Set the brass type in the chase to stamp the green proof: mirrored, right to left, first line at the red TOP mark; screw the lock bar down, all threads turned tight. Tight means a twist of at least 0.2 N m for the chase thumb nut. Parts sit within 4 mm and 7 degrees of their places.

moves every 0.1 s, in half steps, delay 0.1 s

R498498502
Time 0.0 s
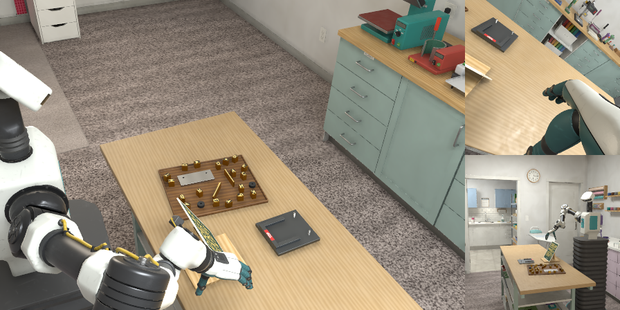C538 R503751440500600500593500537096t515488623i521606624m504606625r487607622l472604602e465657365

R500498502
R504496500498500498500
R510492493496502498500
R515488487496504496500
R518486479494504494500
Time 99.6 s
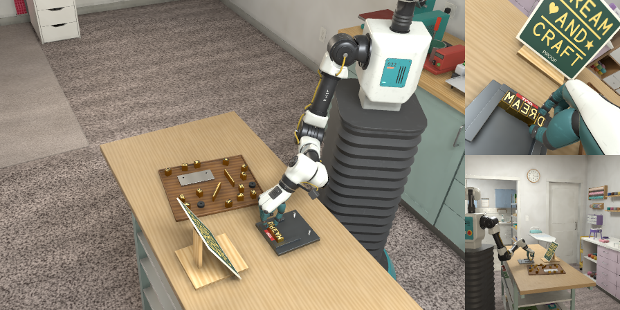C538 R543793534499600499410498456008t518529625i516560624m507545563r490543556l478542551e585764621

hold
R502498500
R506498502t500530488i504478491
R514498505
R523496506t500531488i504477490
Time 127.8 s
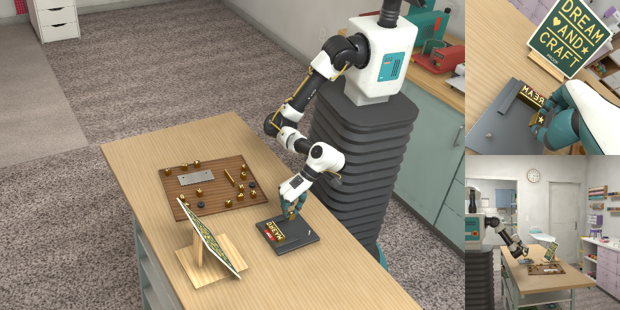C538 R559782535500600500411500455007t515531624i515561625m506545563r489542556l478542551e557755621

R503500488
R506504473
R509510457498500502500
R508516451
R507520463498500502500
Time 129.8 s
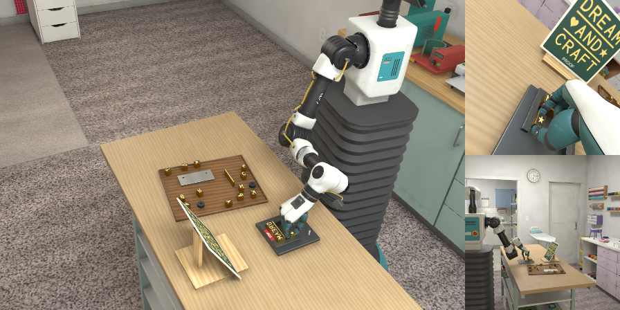C538 R560793523499600499410499455009t514529624i515563626m506545563r489542556l478542551e571760614

hold
Ri500502500
Ri500502500
Ri500503500
R502492500
R502480500
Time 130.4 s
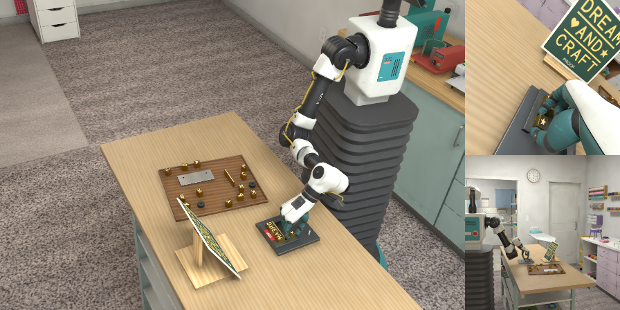C538 R560793523499600499411499455013t515527624i516564625m506545563r489542556l478542551e571760613

R500462498500498502500t500502500i500499500m500499511r501498509l501497508
R498446496500492502500t500507499i500493498m500498510r501498508l501497507
R493450490500478500500t501512497i502487496m500499505r500499504l501499504
R485466481500458500500t500499501i500502501m500500503r500500502l500500502
R476484472502442500500i499506502r500500502l500500502
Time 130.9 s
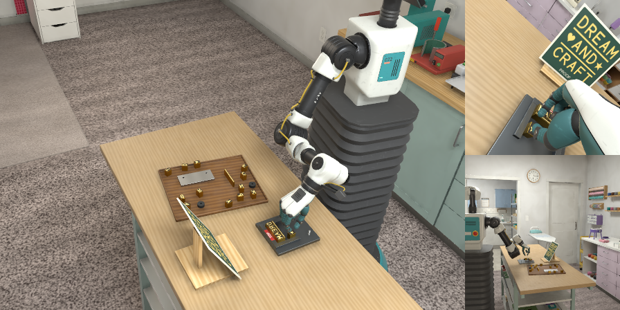C538 R559784521498600499416498446001t516534622i516558623m507543571r490540563l479540557e566758612

R471494466500432498500r500500502l500500502
R471500464500430498500m500500502r500500502l500500501
R471502464500426498500
R471502464500426498500i500501500
R471502464500426498500
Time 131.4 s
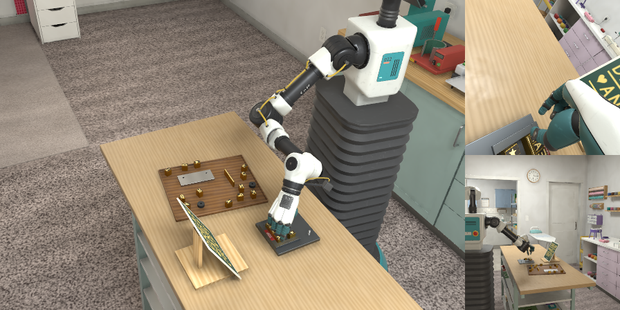C538 R552783512500600500462500407012t515528625i515566625m507543574r490540566l478539559e543741614

R473502464500430500500
R473500466498434500500
R475500468498440500500
R476498470498444500500
R478500470500444500500
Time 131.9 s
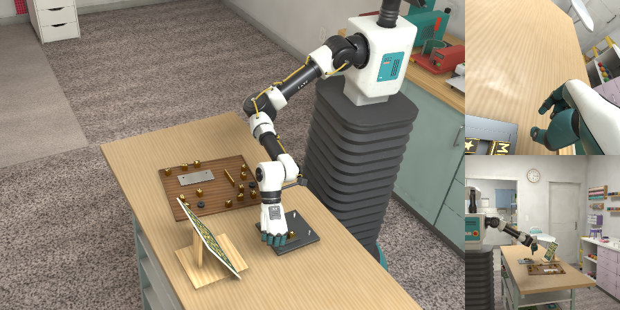C538 R544784503500600500520500402012t515527625i515566625m507543575r490540566l478539559e536729608

R484500475500450500500
R491498483498462498500
R495498492498478500500
R498496498500490502500
hold
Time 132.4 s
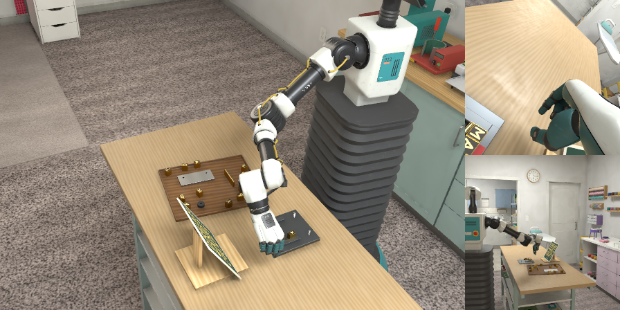C538 R540785498500600500550500414012t515527625i515566625m507543575r490540566l478539559e543730597

R502496504500500500500
R502496504
hold
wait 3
R502496504
hold
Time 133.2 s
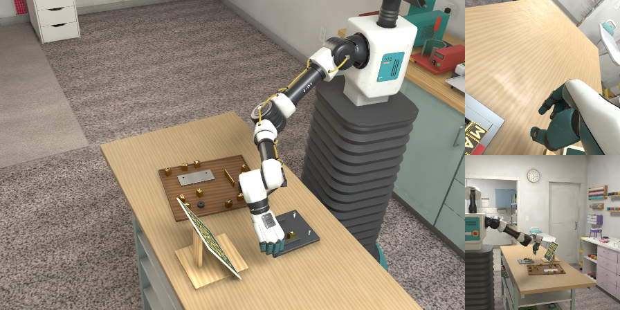C538 R540785498500600500551500414012t515527625i515566625m507543575r490540566l478539559e543730596

hold
hold
B498499496
B492497485
B483495470
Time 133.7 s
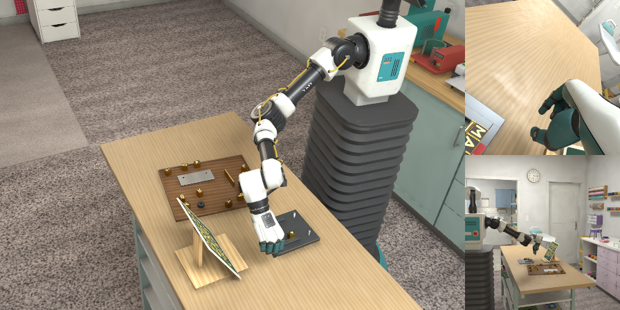C538 R540785499500600500550500414012t515527625i515566625m507543575r490540566l478539559e543730597

B475493457
B469491445
B463490435
B460490429
B459490427
